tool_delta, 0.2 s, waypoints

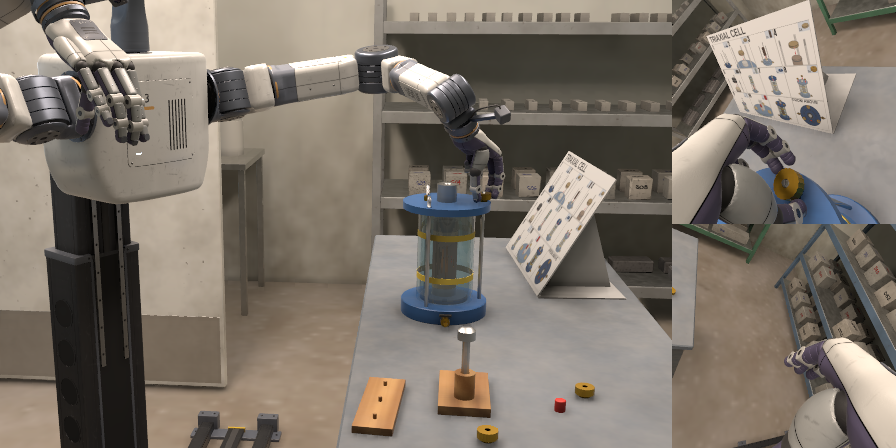R -284 126 1060, 0 100 0, 77 0 -63, 96, tips 15 -12 123, 21 106 124, 4 106 125, -13 107 122, -28 104 102. L 299 326 1664, 1 100 -1, -66 0 -75, 34, tips 15 -23 125, 24 -72 125, 6 -71 125, -10 -40 66, -21 -39 59. Base. Camera 577, 0 23 97, 100 0 0

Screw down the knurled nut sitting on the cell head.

R500500500t500500500 L500500501501499397494t500494500i500505500m500505500r500500499l501500500 B500501500
